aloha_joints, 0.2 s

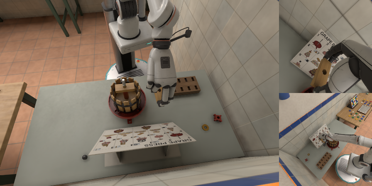R joints 3 6 111 -34 34 17, 648 -71 294, -2 -13 -99, 97 -23 1, 94, tips 21 9 177, 33 124 178, 9 124 178, -14 60 80, -31 59 72. Torso joints 501. Base. Camera 883 -268 806, -44 19 -88, 39 92 0
[0.060, 0.100, 1.931, -0.592, 0.597, 0.298, 0.69, 0.021, 0.009, 0.177, 0.033, 0.124, 0.178, 0.009, 0.124, 0.178, -0.014, 0.060, 0.080, -0.031, 0.059, 0.072, 0.501, 0.000, 0.000, 0.000]

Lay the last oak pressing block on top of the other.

[0.143, 0.003, 1.998, -0.512, 0.616, 0.154, 0.58, 0.023, 0.041, 0.174, 0.032, 0.107, 0.177, 0.008, 0.106, 0.175, -0.015, 0.061, 0.080, -0.030, 0.059, 0.072, 0.501, 0.000, 0.000, 0.000]
